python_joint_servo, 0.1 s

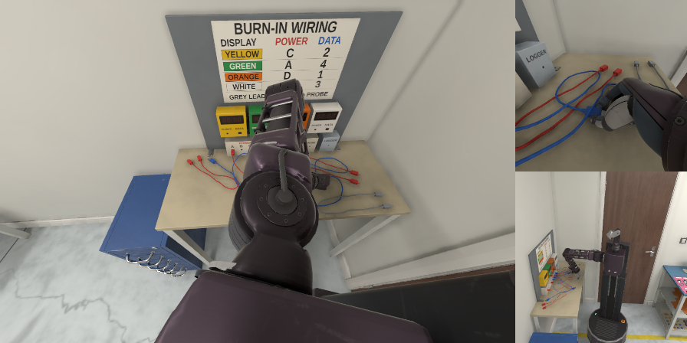R joints 103 86 147 110 25 -56 -93, -95 -554 11, 6 -64 -76, -100 -9 1, 4, tips 13 27 104, 16 49 106, 5 37 60, -8 33 54, -18 33 49. Torso joints 692. Base. Head -78 52. Camera 65 -76 606, 13 -60 -79, -98 -21 0
arm.servo_j([1.793, 1.498, 2.572, 1.914, 0.435, -0.977, -1.615])
arm.gripper.move(0.004)
arm.move_thumb(0.013, 0.027, 0.104)
arm.move_index(0.016, 0.049, 0.106)
arm.move_middle(0.005, 0.037, 0.060)
arm.move_ring(-0.008, 0.033, 0.054)
arm.move_little(-0.018, 0.033, 0.049)
torso.move(0.692)
base.move(0.000, 0.000, 0.000)
head.move(-1.360, 0.909)

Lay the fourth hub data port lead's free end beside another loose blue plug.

arm.servo_j([1.794, 1.499, 2.573, 1.910, 0.436, -0.972, -1.617])
arm.gripper.move(0.000)
arm.move_thumb(0.015, 0.050, 0.095)
arm.move_index(0.018, 0.024, 0.094)
arm.move_middle(0.005, 0.037, 0.057)
arm.move_ring(-0.008, 0.034, 0.052)
arm.move_little(-0.017, 0.033, 0.047)
